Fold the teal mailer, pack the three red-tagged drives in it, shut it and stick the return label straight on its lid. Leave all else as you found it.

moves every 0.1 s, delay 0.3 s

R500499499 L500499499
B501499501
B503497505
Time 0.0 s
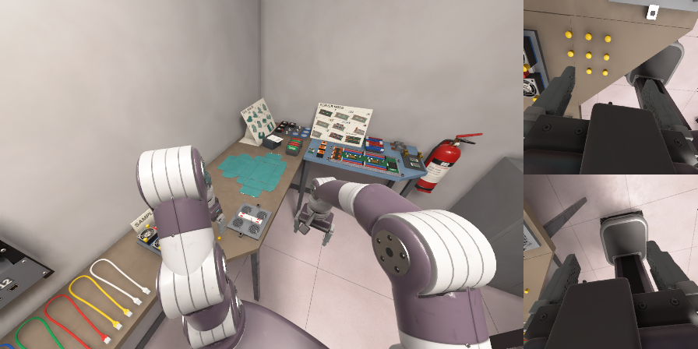C539 R542643336500600501587500450094e548553275 L449648351500600500586501449094e464544301 E529539

B507493510
B511489515
B515486520
B519482525
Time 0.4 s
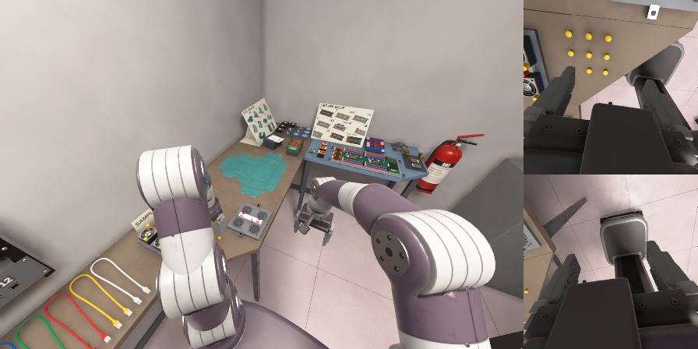C539 R542643336500600501587500450094e548553275 L449648351500600500586500449094e464544301 E529539

B522479530
B525476535
B529474539
L501499499 B533470544
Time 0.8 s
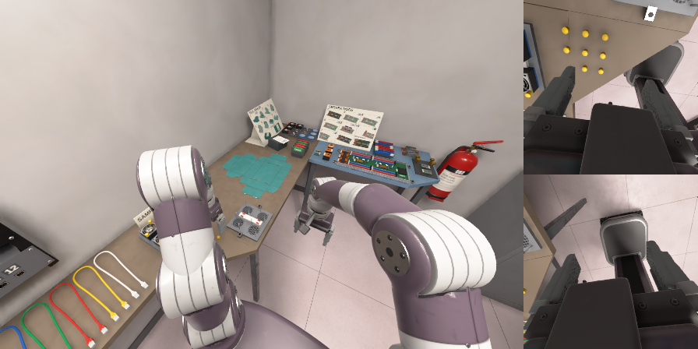C539 R542643336500600501587500450094e547553274 L449648351500600500586500449094e463544301 E529539

B536468547
B538465552
R502500499 B541463555
B544461559
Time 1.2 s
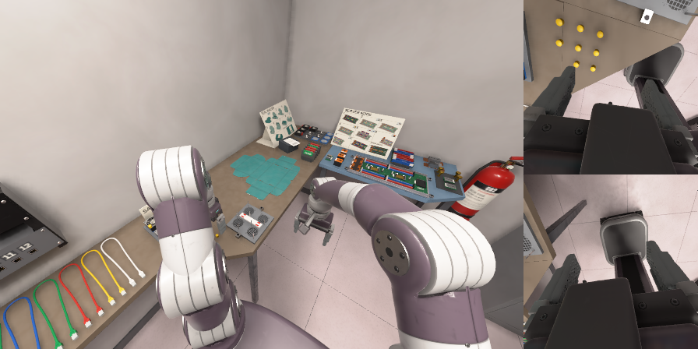C539 R542643336500600501587500450094e547553274 L449648351500600500586500449094e463544301 E529539

B546459561
B548457564
B552455568
B554453570
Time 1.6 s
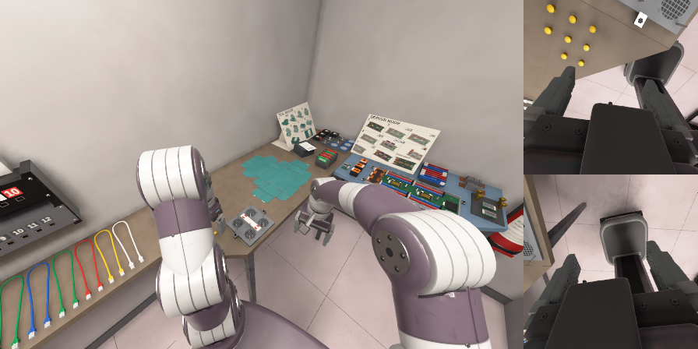C539 R542643336500600501587500450094e546553274 L449648351500600500586500449094e462544301 E529539

B554452572
B556451574
B557451574
B558450575
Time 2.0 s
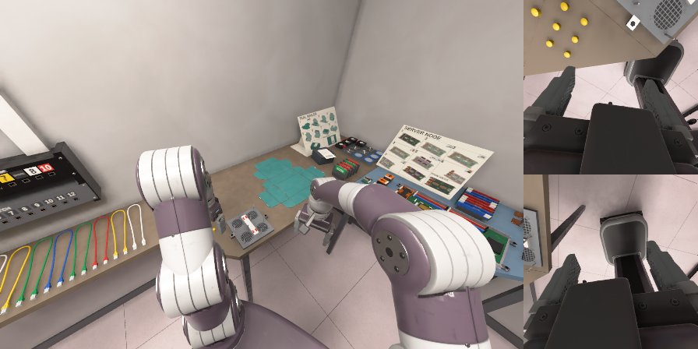C539 R542643336500600501587500450094e545553273 L449648351500600500586500449094e462544301 E529539

B557451576
B558450577
B559449577
B558450575
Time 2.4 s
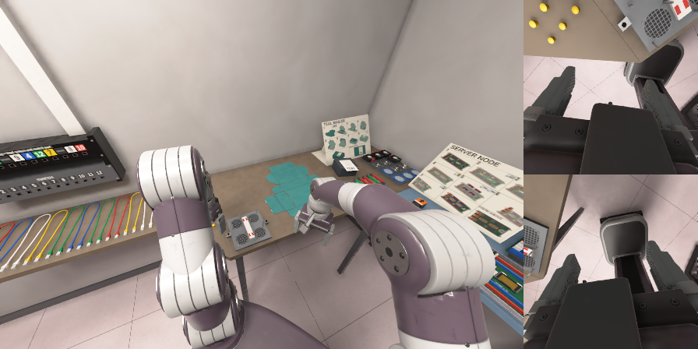C539 R542643336500600501587500450094e545553273 L449648351500600500586500449094e461544301 E529539

B557451575
B556451574
B555452573
B554453571
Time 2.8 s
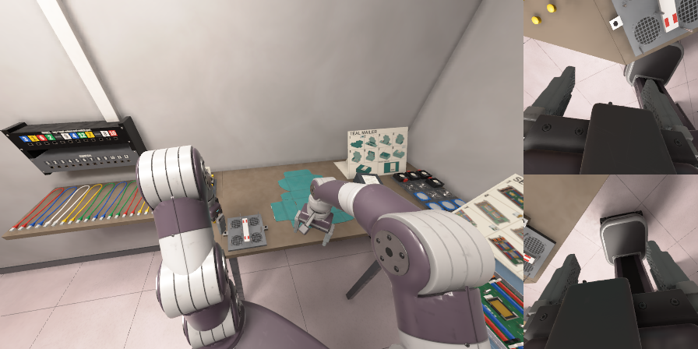C539 R542643336500600501587500450094e545553273 L449648351500600500586500449094e461544301 E529539

B552455568
B551456567
B548457564
B546459561
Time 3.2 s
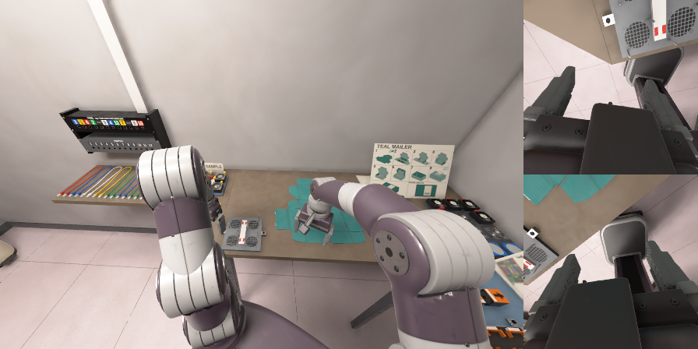C539 R542643336500600500587500450094e545553273 L449648351500600500586500449094e461544301 E529539

B543462557
B540464554
B537466550
B535468547
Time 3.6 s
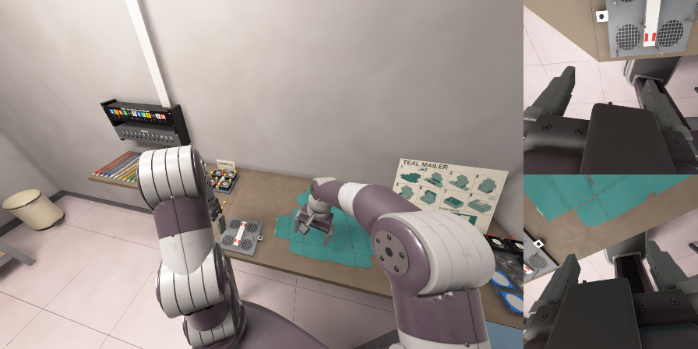C539 R542643336500600500587500450094e547553275 L449648351500600500586501449094e463544301 E529539

B532471542
B528474538
B524478533
B520481528
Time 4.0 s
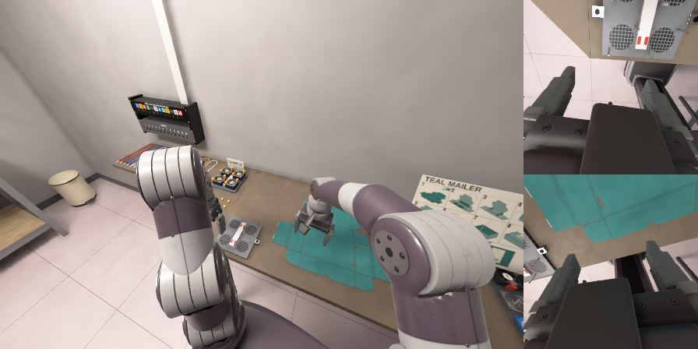C539 R542643336500600500587500450094e548553275 L449648351500600500586500449094e463544301 E529539

B517484523
B514487519
B510490514
B506494508
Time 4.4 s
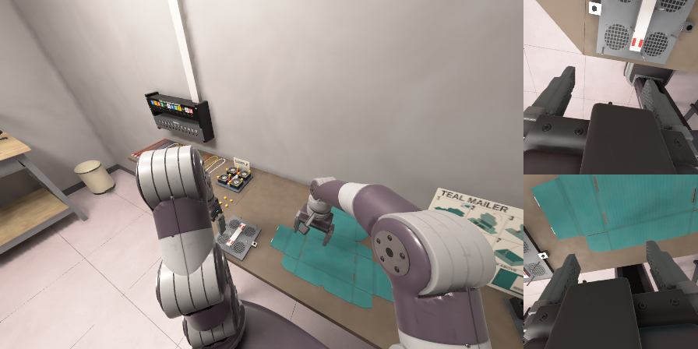C539 R542643335500600500587500450094e547553274 L449648351500600500586500449094e463544300 E529539

hold
hold
hold
hold
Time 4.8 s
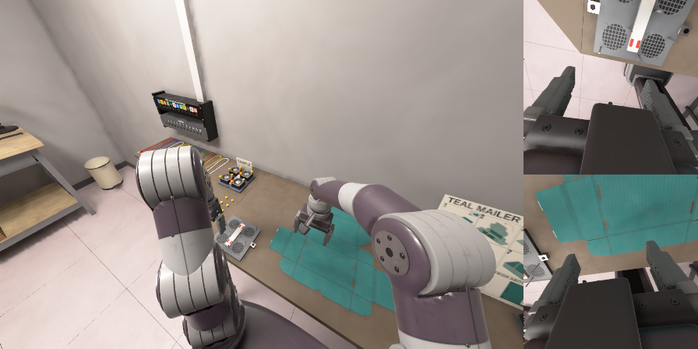C539 R542643335500600500587500450094e547553275 L449648351500600500586501449094e463544300 E529539

hold
hold
hold
hold
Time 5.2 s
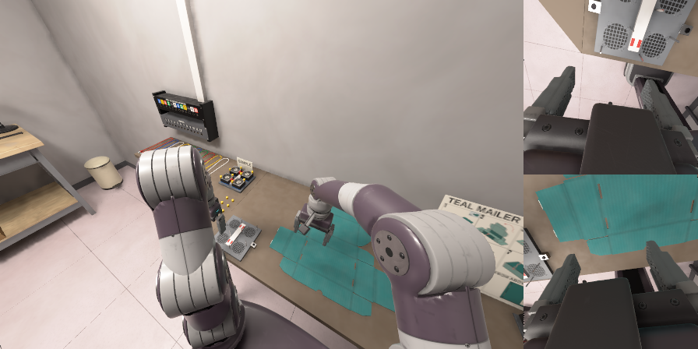C539 R542643336500600500587500450094e548553275 L449648351500600500586500449094e464544301 E529539

R513501500502491500500 L513500501501504499497
R527503501505482500497 L529501504501509499492
R535503502506478500500 L544501506502513498500
R536503502507476499497 L553502508503516497495
R535504501507476499500 L557503509503517496500
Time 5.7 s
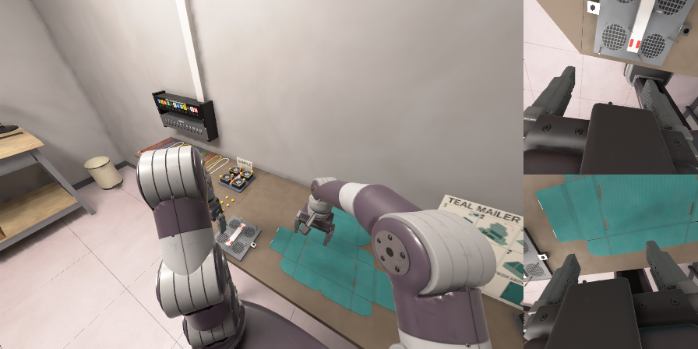C539 R544643336500600501589500454094e549552275 L451648351500600501585500448091e465544301 E529539

R535504502507475499500 L559503510502518496495
R535503502506475499500 L560503510503519496500
R535503502507475499497 L562503510503519495495
R534503502507476499500 L562503509503518495500
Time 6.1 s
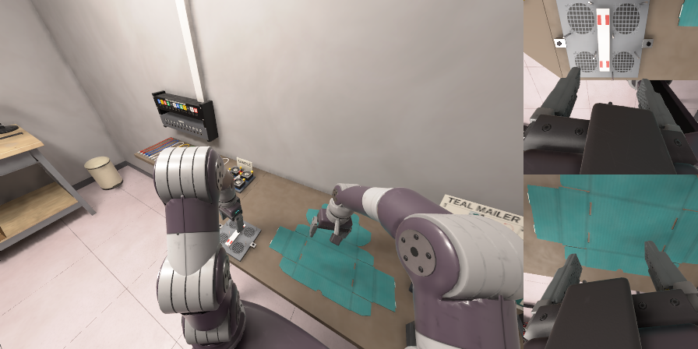C539 R558645337499599511599503487090e555551272 L471649355504600503572500431081e470545302 E529539

R535503501507476498500 L562502509503519495495
R535503502507475498500 L561503510503519495500
R534504502507475499500 L561503510503519495495
R534504502506475499500 L562503510503519495500
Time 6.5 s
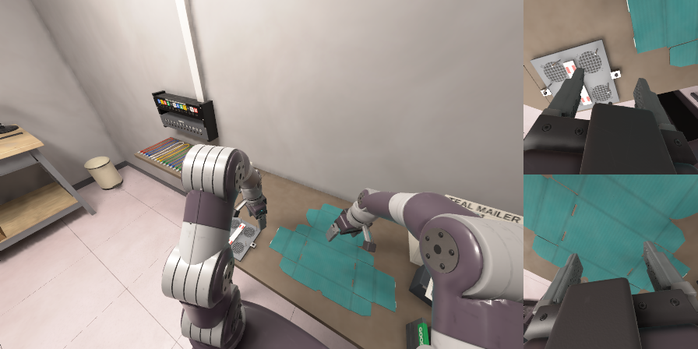C539 R573647338494598519597501523087e563552272 L497651359509599504551499414071e479547307 E529539

R534503501507475499500 L562503510503519495500
R533504501507475499500 L562503510503518495500
R533504501507476499500 L561502509503518495500
R531503501506478499500 L560503509503518496500
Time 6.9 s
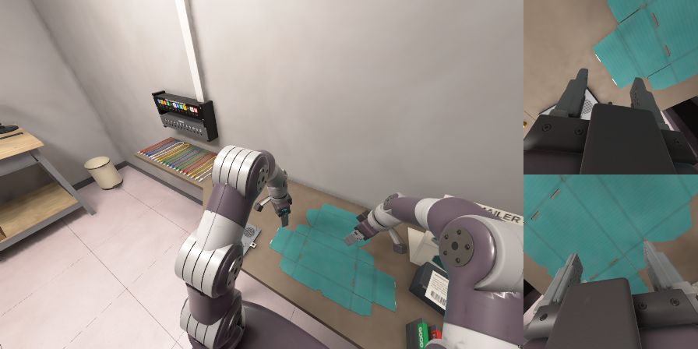C539 R588649339488596525583496556087e572555272 L522653363516599504526500403061e489552313 E529539

R526502501506481499500 L558503509503518496500
R515501500504488499500 L552502508503516496500
L545501507503514496500
L535501505502511496500
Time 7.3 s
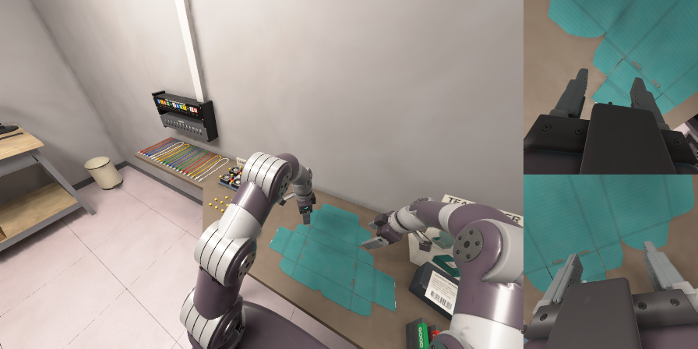C539 R601650340479594528558489581087e582560274 L548654367521598503499503400061e502560318 E529539

L527501504501509497500
L516500503501505498500
L506499501
hold
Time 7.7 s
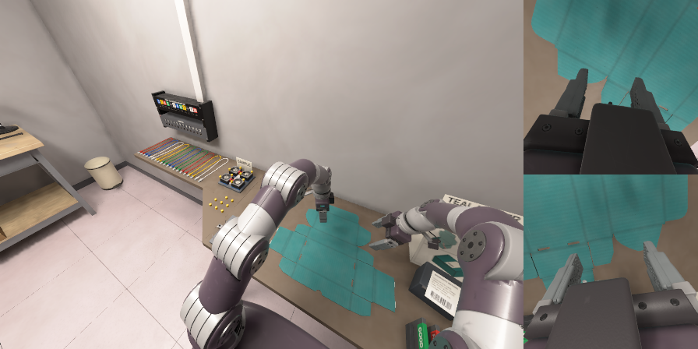C539 R605651340477593529549486586087e585562274 L568656370526597500478506403061e513571323 E529539

R499499499
hold
hold
L499499500
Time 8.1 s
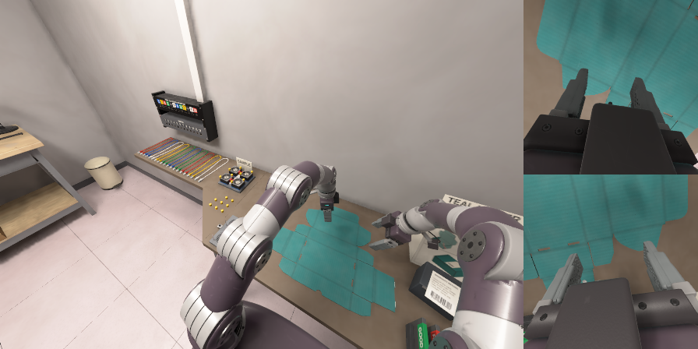C539 R605651340477593529549486586087e584562274 L571656371527596500475507403061e513572323 E529539

R499498499
hold
L499498499
hold
hold
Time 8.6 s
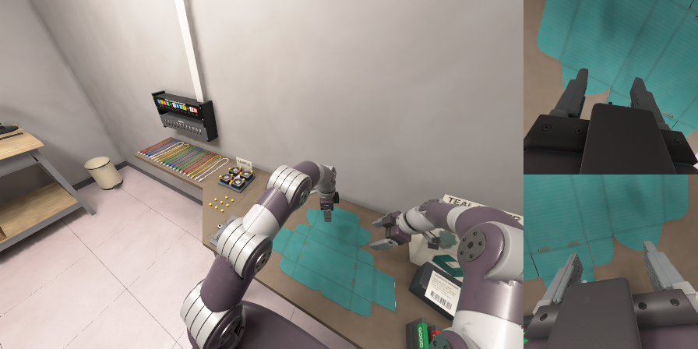C539 R605651340477593529549486586087e585562274 L571656371527596500475507403061e513572323 E529539

E491503
E468512
E435525
E406536
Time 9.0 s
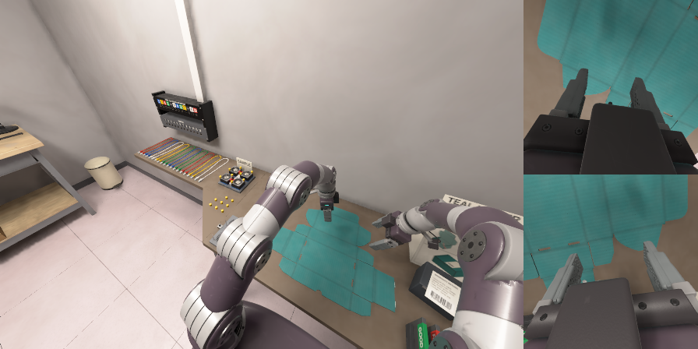C539 R605651340477593529549486586087e584562274 L571656371527596500475507403061e513572323 E529539

E391542
R499499499 E397539
L499499499 E424529
hold
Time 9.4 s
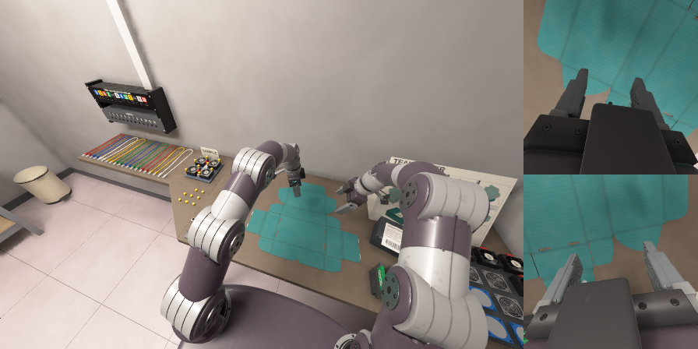C546 R562648370469593519519486597087e564559302 L520653389526596509508507401061e481569325 E510546

hold
hold
hold
hold
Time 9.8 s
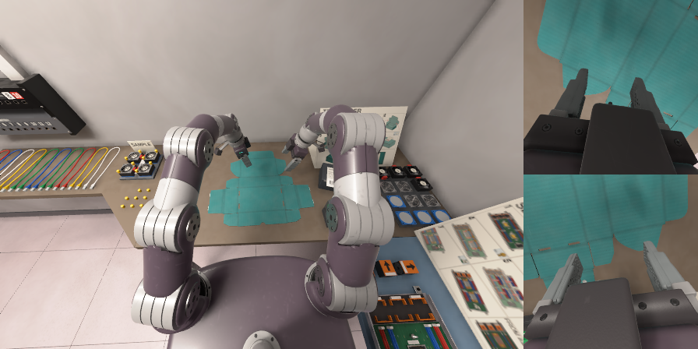C552 R524646383465593511494486599087e543557317 L479651390522596515533507406061e457567319 E496552

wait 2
R500501499 L500501499
R500507499e500509502 L500507499e500509501
R499513499e500515502 L500513499e500515501
R499513499e499516501 L499513499e499516500
R500507499e500510501 L499507499
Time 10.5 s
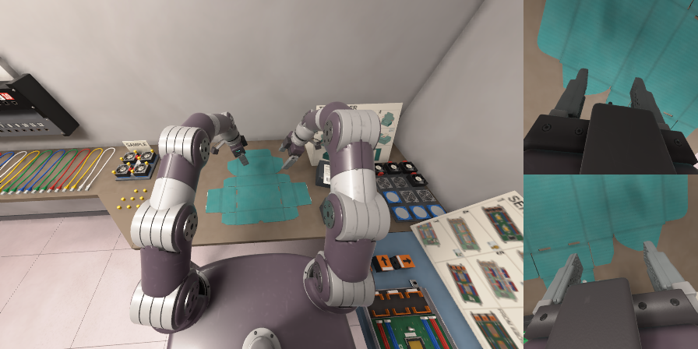C552 R522646384465593511492486599087e542557318 L477651390522596515534507406061e456567318 E495552

hold
hold
hold
hold
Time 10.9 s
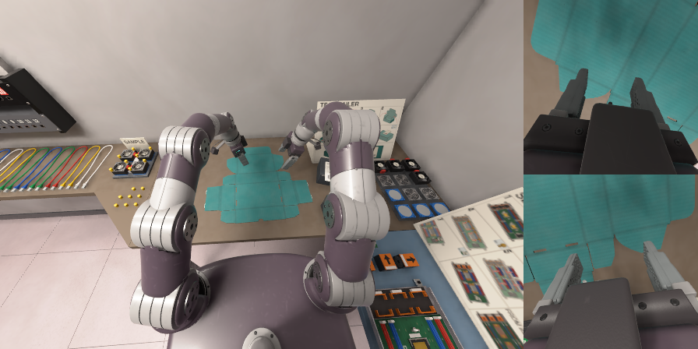C552 R522646384465593510492486599087e542557318 L477651390522596515534507406061e456567318 E495552

L505508492499505498512
L510517484499511496529
L514523480498514495500
L514525479497515494504
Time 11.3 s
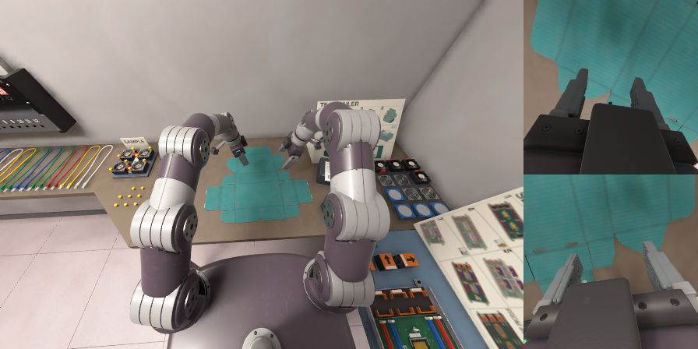C552 R522646384465593511492486599087e542557318 L477651390522596515534507406061e456567318 E495552

L512527482497513495500
L509525486498510496500
L505521491
L502516495
